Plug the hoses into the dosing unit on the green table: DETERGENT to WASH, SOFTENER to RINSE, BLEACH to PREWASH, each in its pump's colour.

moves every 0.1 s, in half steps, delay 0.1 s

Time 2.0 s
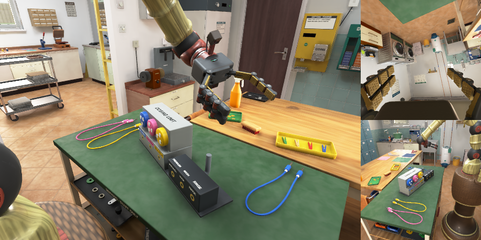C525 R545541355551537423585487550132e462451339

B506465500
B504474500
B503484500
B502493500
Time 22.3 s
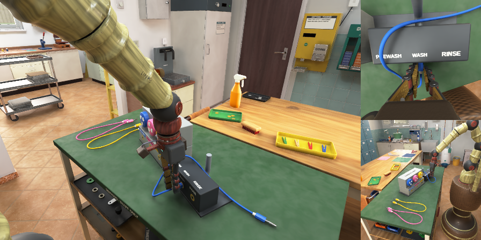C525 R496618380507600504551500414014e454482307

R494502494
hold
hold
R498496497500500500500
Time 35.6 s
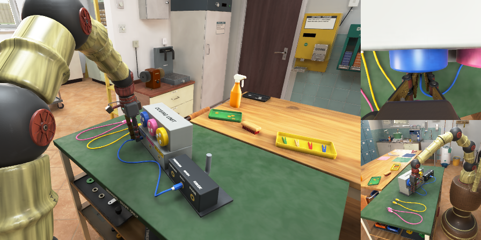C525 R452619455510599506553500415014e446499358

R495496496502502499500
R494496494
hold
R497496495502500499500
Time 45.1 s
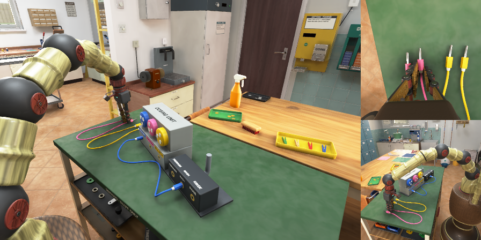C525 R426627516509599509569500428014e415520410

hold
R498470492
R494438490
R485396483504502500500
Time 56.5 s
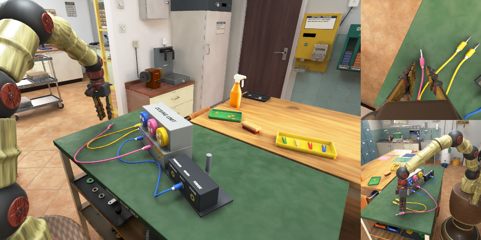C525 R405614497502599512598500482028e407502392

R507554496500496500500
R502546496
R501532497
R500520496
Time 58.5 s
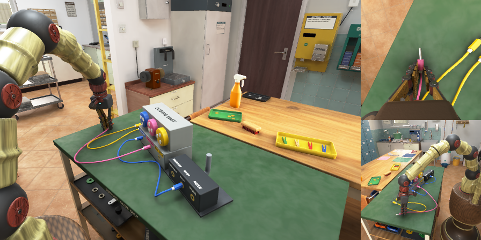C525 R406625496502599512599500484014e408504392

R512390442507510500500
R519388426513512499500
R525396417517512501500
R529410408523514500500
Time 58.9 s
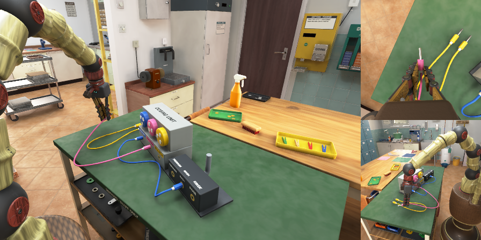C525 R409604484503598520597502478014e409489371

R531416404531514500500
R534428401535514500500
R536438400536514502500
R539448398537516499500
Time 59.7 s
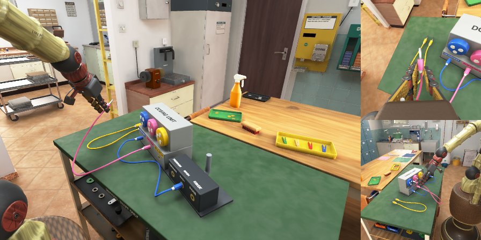C525 R425580445510578562591518463014e407481304

R560478385506522499500
R564488385499522498500
R567494386495524499500
R570504384489524497500
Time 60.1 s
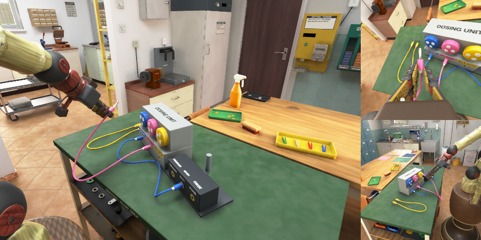C525 R436577422520574565585520452014e398488281

R574508386485526498500
R575518392472526503500
R575522399461524512500
R578532405453524519500
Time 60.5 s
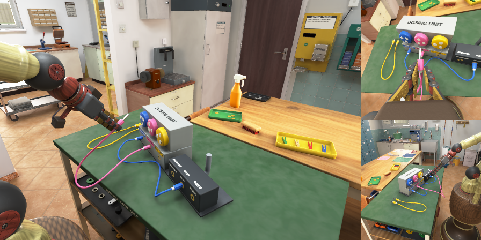C525 R450580400528581551576514436014e385490278

R582538407452522521500
R584548406457522521500
R585554408464520522500
R581562410474518518500
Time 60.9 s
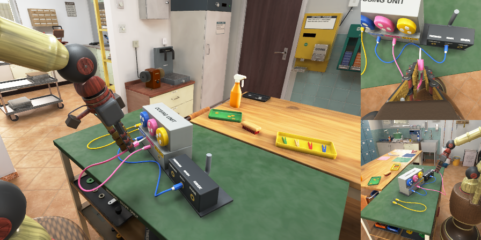C525 R466588382520595522564504423014e385482299

R579568413480516514500
R575574418485516509500
R573580424490514506500
R564580439493510504500
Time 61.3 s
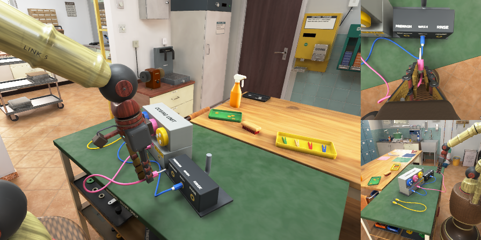C525 R481602366512599509555501417014e398479316

R551574456497508502500
R535558472
R520542486497502499500
R509522495
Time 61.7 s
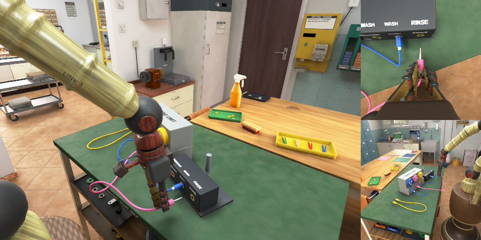C525 R490616358510599507551501414014e410480322

hold
hold
hold
R506498506502500499500
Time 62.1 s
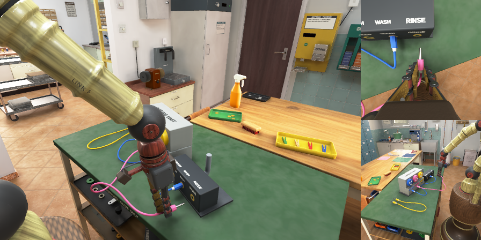C525 R491618358510599506551500414014e411480323

R513498513502500496500
R517498518
R518496515502500496500
R519498512
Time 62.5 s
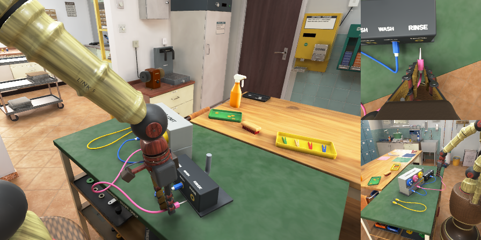C525 R494618361512599507551500414014e414480324

R520498509
R520496509
R517496509
R509496504
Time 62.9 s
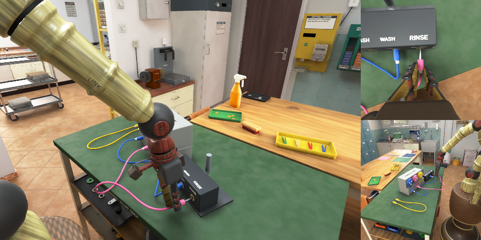C525 R498618363513599508551500414014e417481325

R504498500
hold
hold
R509496504
R520496509
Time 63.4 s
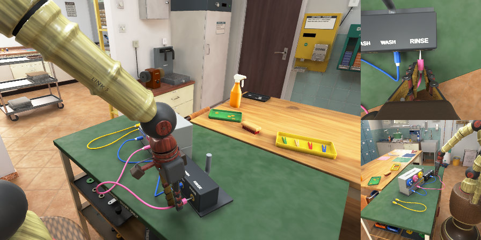C525 R498618364513599508551500414014e418481326

R524496513
R523496512502500496500
R526496512
R526496512503500493500
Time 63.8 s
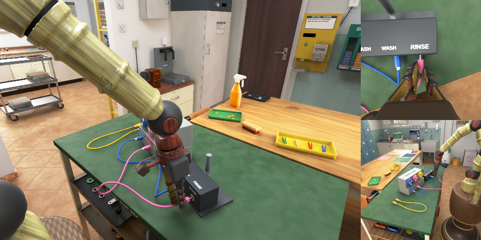C525 R501618365512599507551500414014e422481328

R527496514
R523496512
R521496511
R520496509
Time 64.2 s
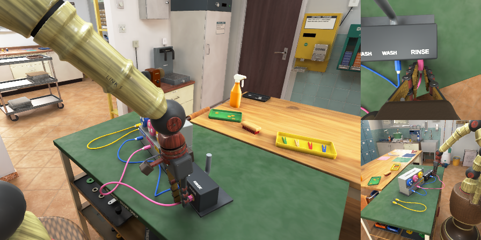C525 R504618367512599507552500414014e424481328

hold
hold
R505498501502502496500
R498498497
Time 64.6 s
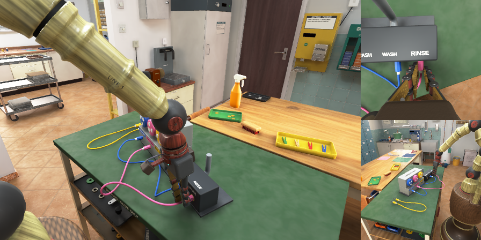C525 R504618367512599507552500414014e424481328

R495498496502502499500
hold
hold
R495498496500502500514
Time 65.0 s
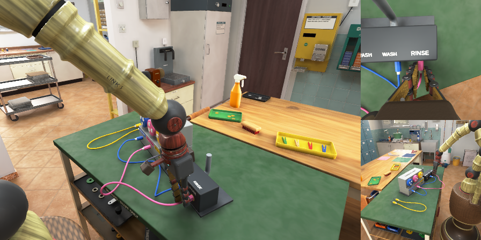C525 R504618367513599507552500414014e423481328

hold
hold
hold
hold
hold
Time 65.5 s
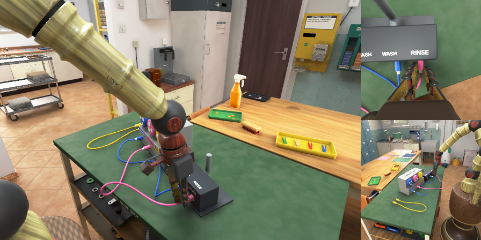C525 R503618366512599507551500414022e422481328

hold
hold
R499496498
R498482497
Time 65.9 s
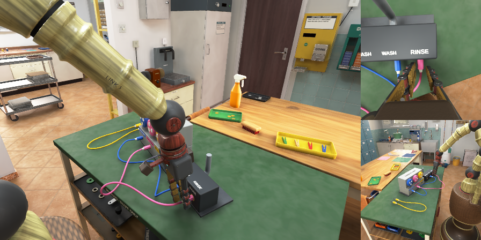C525 R503618366513599507551500414028e422481328

R493466497
R488456503
R481458516
R472470542499500503500
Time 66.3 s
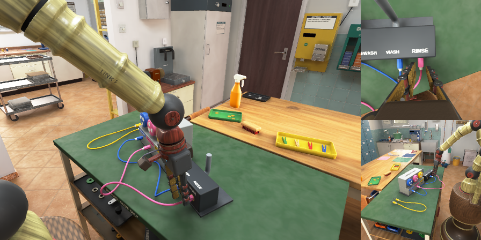C525 R502612367513599507551500414028e417480325

R464488565
R471506564499500503500
R481516546499500503500
R492528521
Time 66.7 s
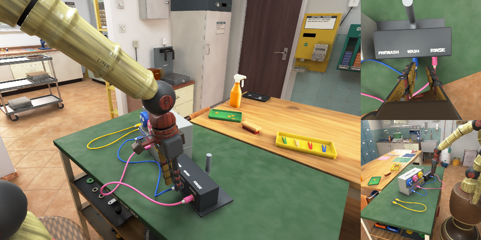C525 R496611378512599506551499414028e418480328

R499534505
R502532499
R503520498
R502508499
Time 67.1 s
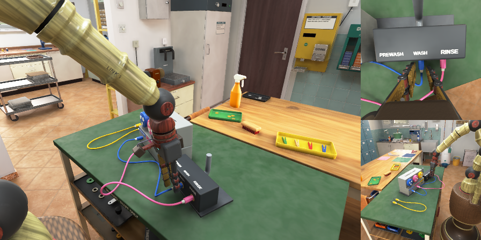C525 R496618380511599506551499414028e422481331

hold
hold
hold
R500498496500500500472
hold
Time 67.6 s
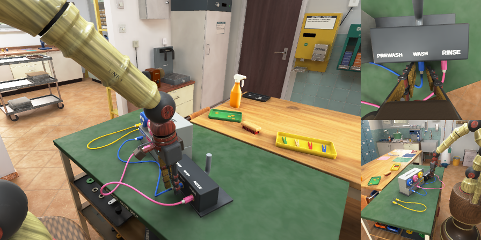C525 R496618380511599506551500414028e423481331

R500498496
hold
hold
hold
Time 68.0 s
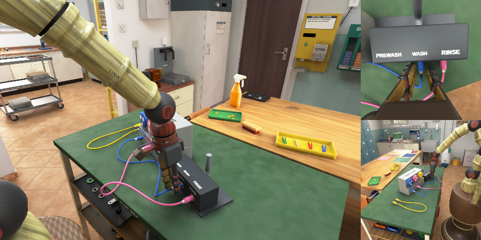C525 R496618380511599506551500414023e423481331

hold
hold
hold
R504496500
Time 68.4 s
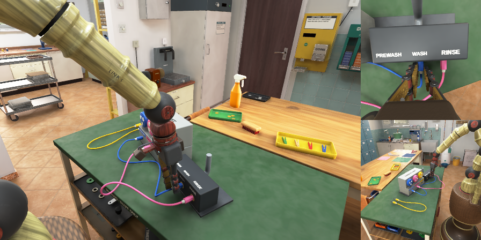C525 R496618380511599506551500414014e423481331

R509496504502500499500
R513494506
R516494507502500496500
R517494509
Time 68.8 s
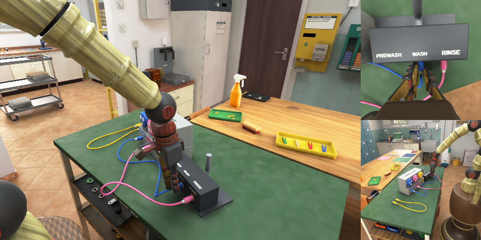C525 R496618380510599506551500414014e424481332

R517494509
hold
hold
R505496501
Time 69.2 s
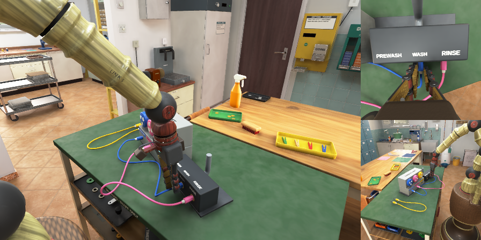C525 R496618380510599506551500414014e424482332

R497498495502500499500
R495498496
R495496496
hold
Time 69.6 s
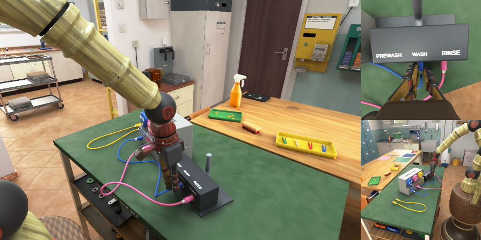C525 R496619380511599506551500414014e423481331

hold
R495496496500500500514
hold
hold
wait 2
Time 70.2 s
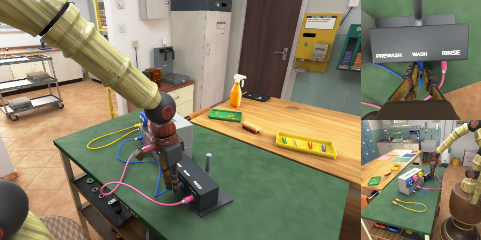C525 R496619380511599506551500414014e422481331

hold
hold
hold
R491488496
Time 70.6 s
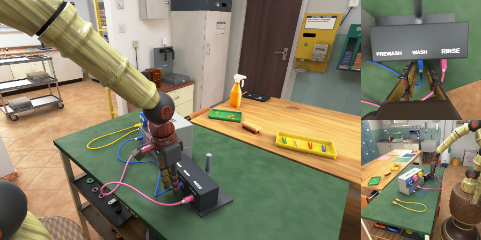C525 R496618380511599506551500414028e422481330

R469470491
R438452490502500499500
R405442494504500495500e404494434
R383444502508498493500e392502413
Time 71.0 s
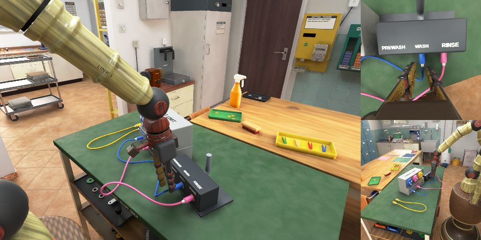C525 R488612379512599507551500414028e409479322

R374450512512498493500e398510400
R376458523515498494500e420516394
R378464533519496496500e444522387
R379468547526496496500e468530384
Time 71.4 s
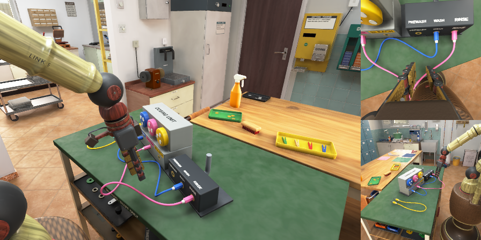C525 R463603381519597515552503415028e392483299

R380472557532494499500e496530388
R386476570539494503500e521530406
R395480586545492506500
R409486601548492506500
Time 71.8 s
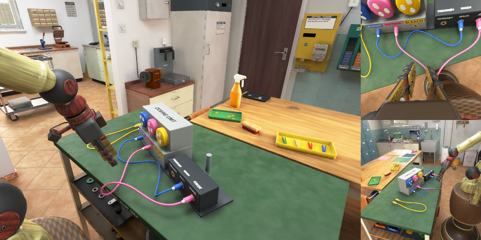C525 R438598396520589540555524420028e395488280

R425492612548492506500
R440496622541492506500
R456500629527492507500
R471502631510492508500
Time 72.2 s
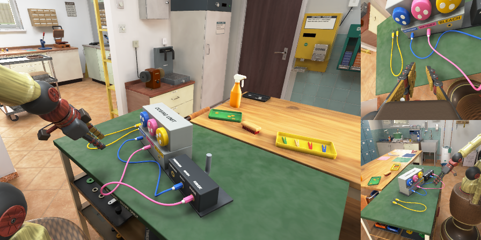C525 R427597416516577561558543431028e405489288

R486504625494496506500
R498504618481498504500e518478652
R506504608473498502500
R513504600467500503500
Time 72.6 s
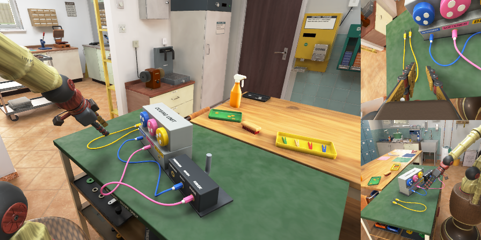C525 R425598440512582556558540429028e409484318

R518504596466500502500
R523506593466500502500
R528508593466500502500
R532510593468500501500
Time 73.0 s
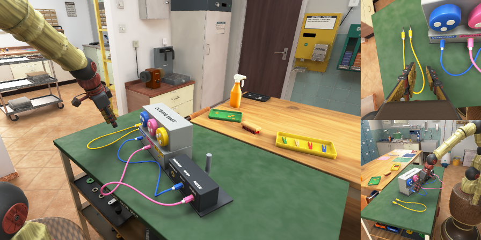C525 R428600460511594533557521421028e412485349

R536514595470500501500
R542518598475500501500
R547520602479500501500
R550524596486500499500
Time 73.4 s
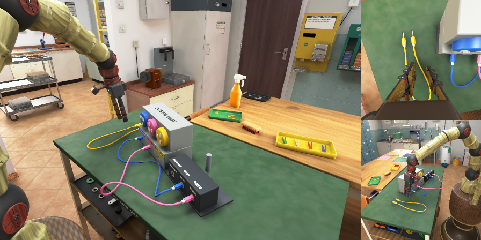C525 R436604481510599512557505418028e417496379

R545526580493500500500
R537524555
R526520531502500499500
R514514512
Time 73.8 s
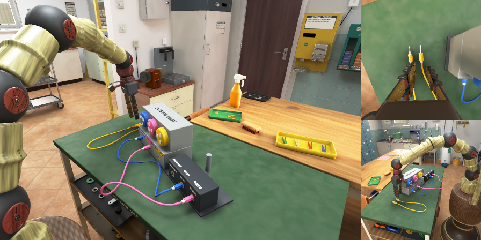C525 R444610496509599506557499418028e422506393

hold
hold
hold
hold
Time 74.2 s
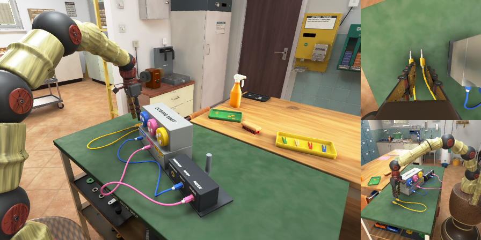C525 R445612497510599507557500418028e422507394

R501516495500498500500
R502538492500494500500
R503556489500490500500
R504556491502490499500
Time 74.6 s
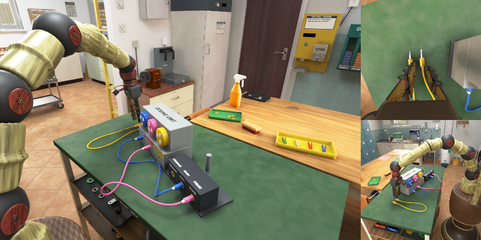C525 R446619497510599507560499420028e423508395

R502544492502492499500
R500532493
R500518496
R499510498
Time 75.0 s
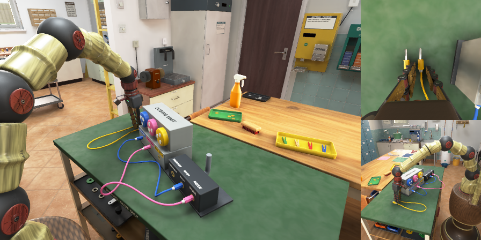C525 R446626496510599507563500422028e423511396

R499502498
hold
hold
R501502497500500500472
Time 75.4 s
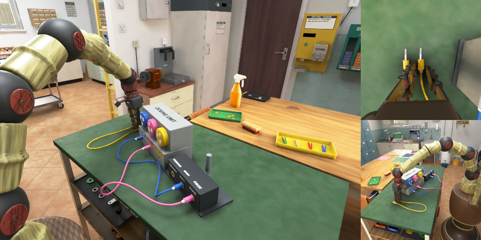C525 R446627496509599508563500422028e423511397

R501500497
hold
hold
hold
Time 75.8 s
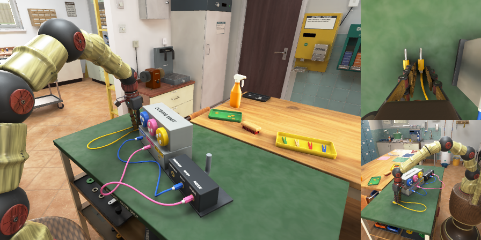C525 R446627496509599508563500422017e423511397

R501500495
hold
hold
hold
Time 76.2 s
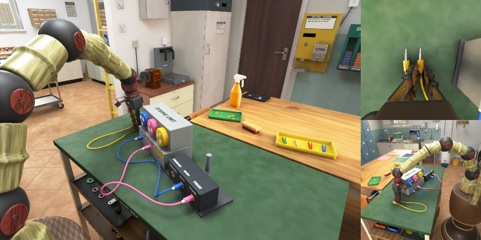C525 R446627496509599508563501422015e423511396

hold
hold
hold
R497472495
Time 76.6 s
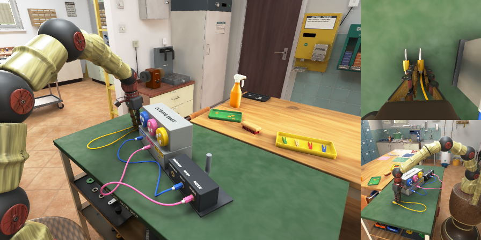C525 R446627496509599508563500422014e423511396

R490440492500502500500
R481400483504502500500
R473382467509502499500
R471376452518504499500
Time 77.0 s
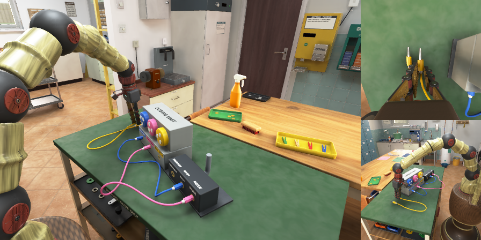C525 R443612493510599511562502422014e421502388

R472380445524506497500
R474386436532508499500e477422379
R474388434538508501500e475426361
R475392427545510501500
